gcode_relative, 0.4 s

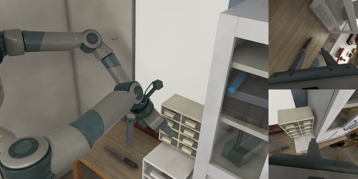R 789 -186 1178, 58 22 -78, 35 -94 0, 0. L 658 150 831, -9 -48 -87, 4 -88 48, 70. Camera 607 -920 1806, 6 85 -52, 100 -7 0

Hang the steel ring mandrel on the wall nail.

T2 G91 G1 X-13.0 Y4.0 Z-19.3 A7.0 B2.0 C-14.8 S62.4
